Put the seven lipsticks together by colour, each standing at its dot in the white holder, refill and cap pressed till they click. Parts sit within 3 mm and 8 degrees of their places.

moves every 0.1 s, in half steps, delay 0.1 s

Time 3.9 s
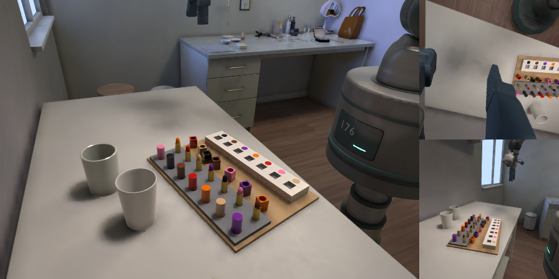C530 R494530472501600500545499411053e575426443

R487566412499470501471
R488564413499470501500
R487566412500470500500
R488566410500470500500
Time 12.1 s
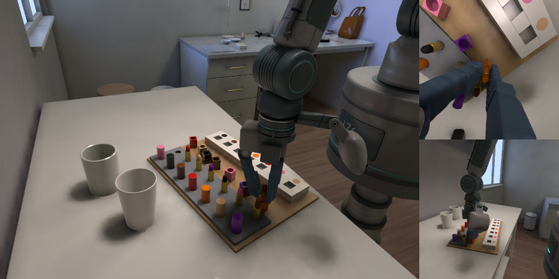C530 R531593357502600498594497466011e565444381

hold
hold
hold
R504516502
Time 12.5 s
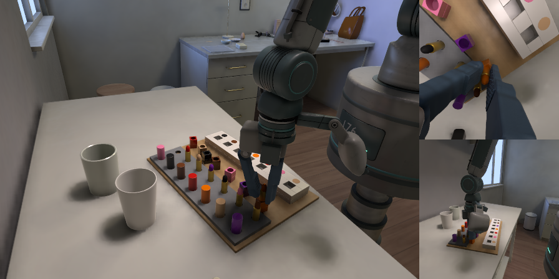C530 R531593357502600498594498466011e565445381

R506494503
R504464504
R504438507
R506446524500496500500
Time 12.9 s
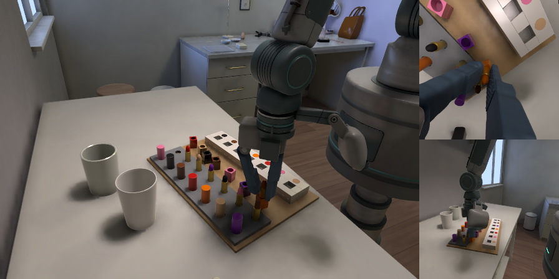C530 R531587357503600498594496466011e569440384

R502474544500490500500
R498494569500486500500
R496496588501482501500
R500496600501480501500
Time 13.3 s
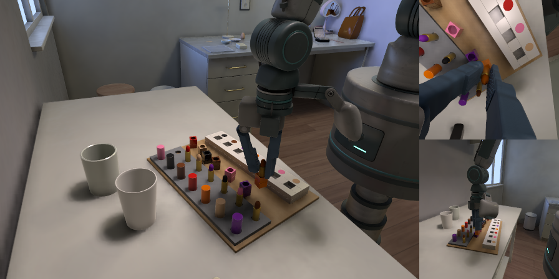C530 R530584370503600498597497476012e569436392

R500498603501480501500
R498498599501480501500
R499500591503482500500
R498506566503486500500
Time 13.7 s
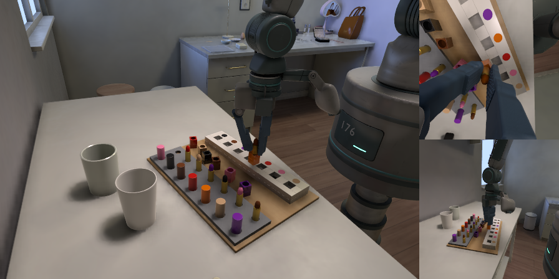C530 R530584391503600498599497490012e566433404

R500512541503492500500
R501508518501496501500
R503502506
hold
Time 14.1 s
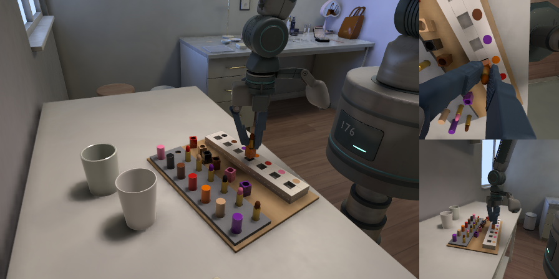C530 R529586397502600499600498495012e565434407

hold
hold
hold
R501498499
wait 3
R501500499499502501500
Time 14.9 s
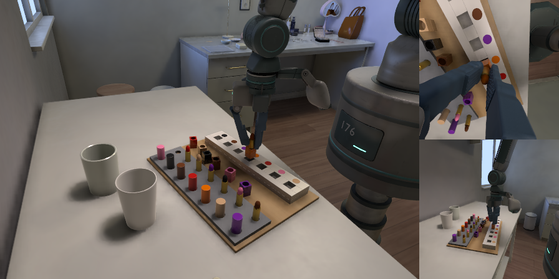C530 R529586396502600499600498494012e565434406

R501500499498502504500
R500502500
R501502499499500501500
R503504500
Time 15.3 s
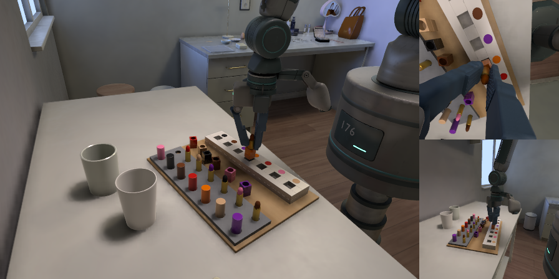C530 R529587396501600498600499494012e564434406

R503506500
R501508501
R500510500
R503512500
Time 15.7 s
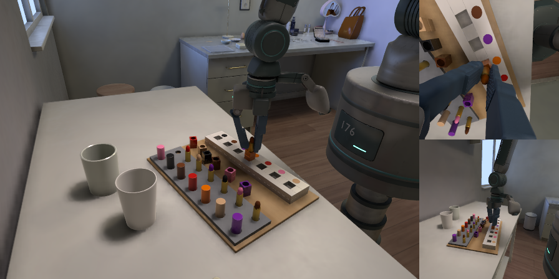C530 R529589396501600498600499494012e563436406

R503512500
hold
hold
hold
hold
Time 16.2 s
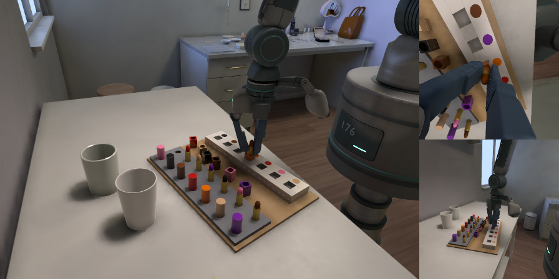C530 R529590396501600498600499494012e562437406

R500500500500500500510
R500500500500500500508
hold
R503500500
hold
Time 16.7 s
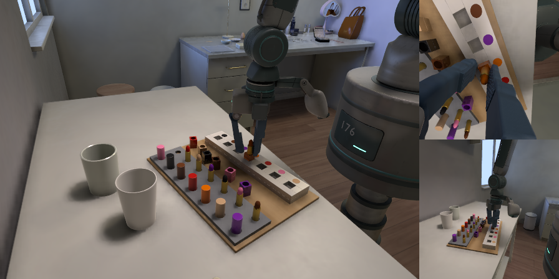C530 R529591396501600498600499494020e561437406

hold
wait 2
R503476500
R506454500
R506442500
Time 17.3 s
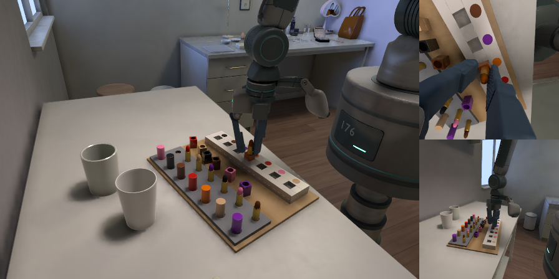C530 R529588396501600498600499494020e565434407

R501444499
R493462490
R487486480500502500500
R476498459500504500500
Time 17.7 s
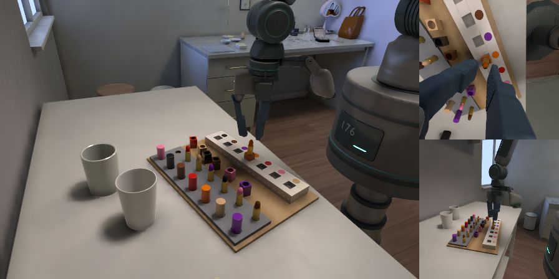C530 R529578395501600498600499493020e570430407

R464500440501506501500
R458500427501506501500
R455504422501506501500
R455518424501506501500
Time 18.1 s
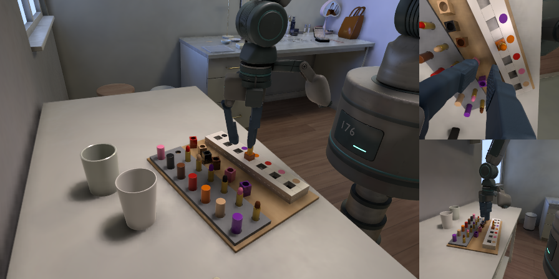C530 R521579381500600499599500489020e567434398

R461530433500506500500
R471530453
R483522472499502501500
R494510487
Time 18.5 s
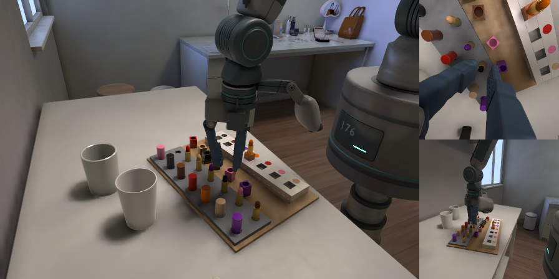C530 R513585369501600500599499486020e562442391

hold
R501498501
hold
hold
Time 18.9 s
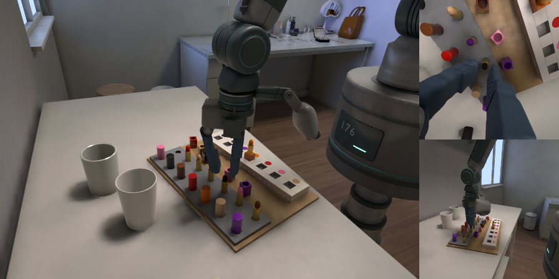C530 R513586368500600500599500485020e561443391

hold
hold
R500498503
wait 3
R503510503
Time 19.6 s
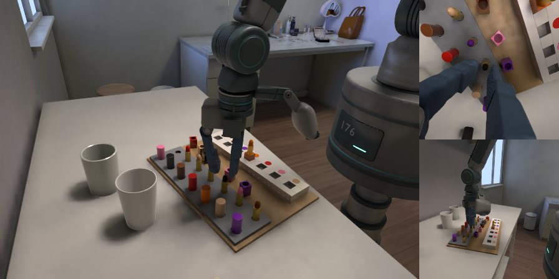C530 R512586368500600500599500485020e561443391

R503524503
R501534501
R500536500
R501530501
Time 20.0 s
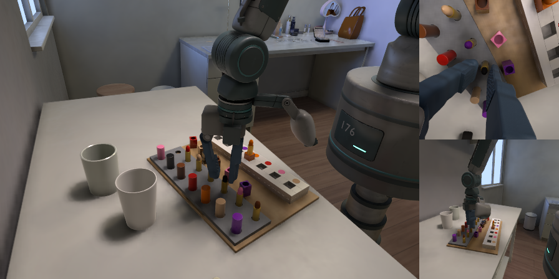C530 R512592368500600500599500485020e558448390

R501520501
R501510501
hold
hold
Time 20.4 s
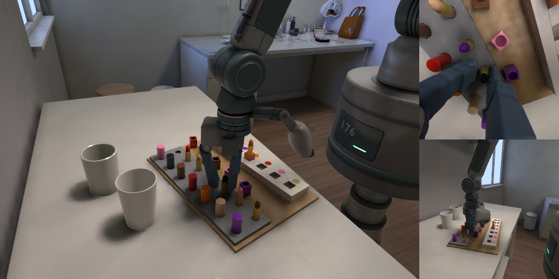C530 R512596368500600500599500485020e556450389

R501496501500500500480
hold
hold
hold
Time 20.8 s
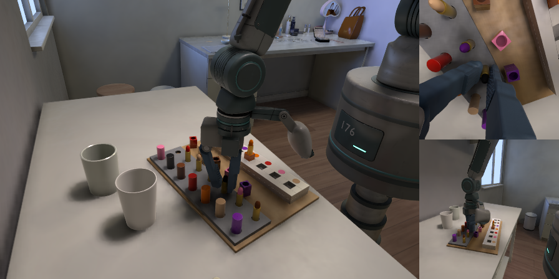C530 R512596368500600500599500485012e556450389

hold
hold
R501478501
R503458506
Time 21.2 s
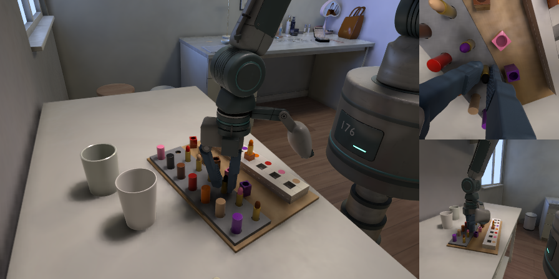C530 R512595368500600500599500485012e557449389

R503450527
R502460552
R492478580
R483494600500500497500
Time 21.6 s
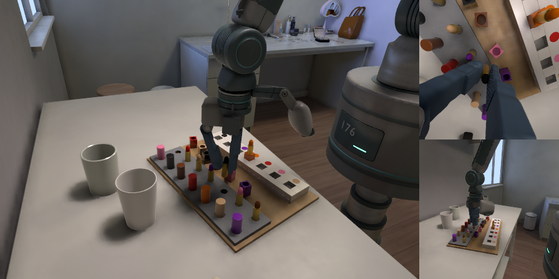C530 R512587378500600499599500485012e560442397

R470502603
R462500595
R467500568501500499500
R475498541
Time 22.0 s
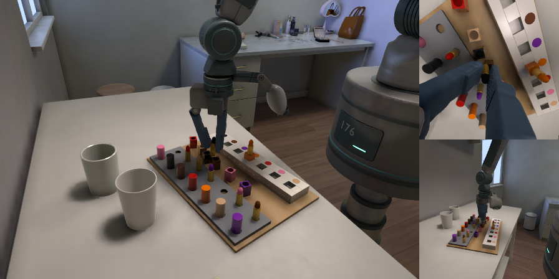C530 R504587397502600498599498486012e555444408

R488498519
hold
hold
hold
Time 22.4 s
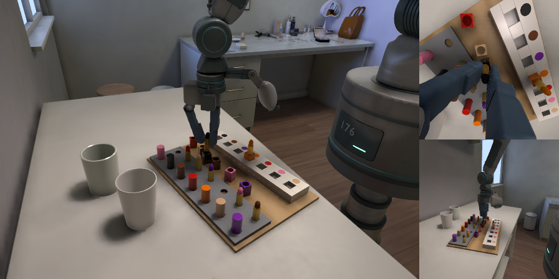C530 R502588400502600499599498486012e554444410

hold
hold
R503498497
hold
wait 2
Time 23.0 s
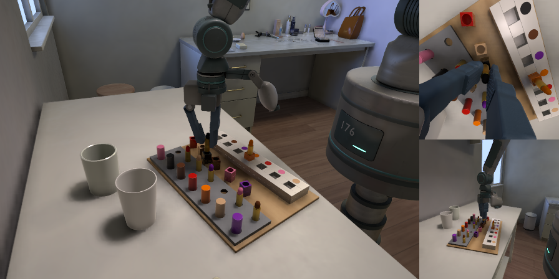C530 R503588399502600499599498486012e554444410

R501500499
R501504499499500499500
R501506499
R501508501
R503512500
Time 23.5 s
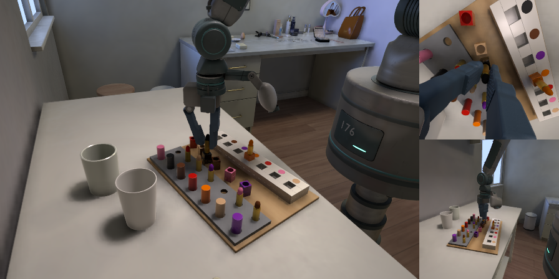C530 R502589399503600499599497486012e553446410

R503518500
R503524500
R501528499
R503530500
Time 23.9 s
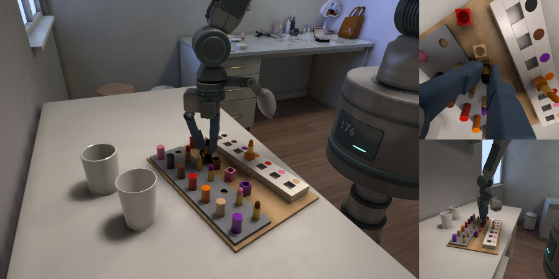C530 R502593399503600499599497486012e551448409

R503538500
R503538500
hold
hold
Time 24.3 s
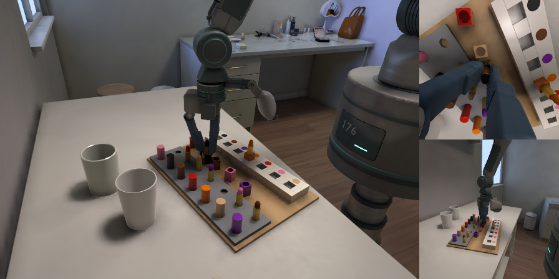C530 R502593399502600499599498486011e551449409

R506522500
R506504500
R506480500
R506456503
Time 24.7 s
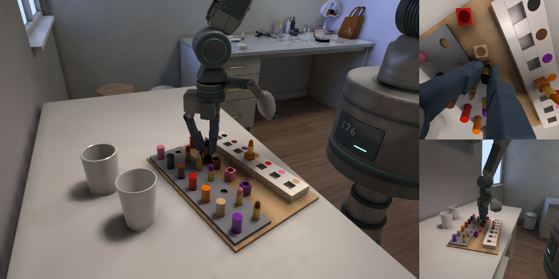C530 R502593399503600499599497486011e552448409

R509440513500496500500
R514444525500492500500
R519462548501484501500
R525482569501478501500
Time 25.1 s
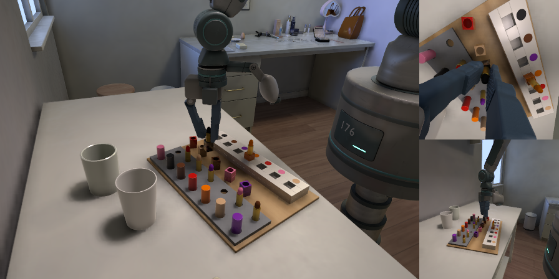C530 R504582403502600499599498490011e558440413

R532506579501476501500
R529520576501476501500
R523522558501482501500
R515514535501488499500
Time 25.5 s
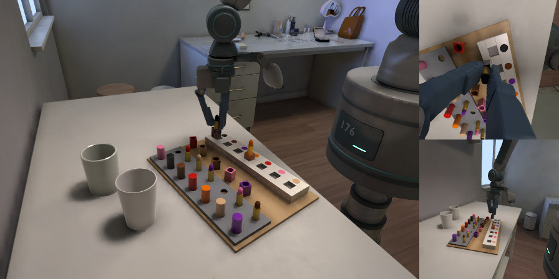C530 R509584419501600499600499508011e558438422

R508504515
hold
R503498500501500501500
hold
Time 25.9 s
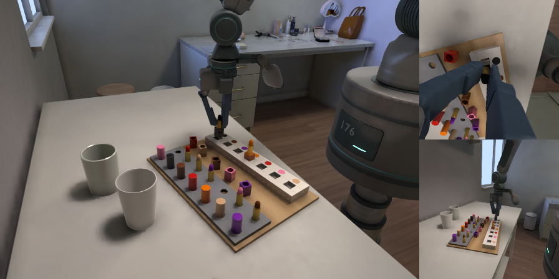C530 R510586422502600500599498511011e557439423

hold
R501500499499500501500
R500502497499498501500
R501504499500498503500
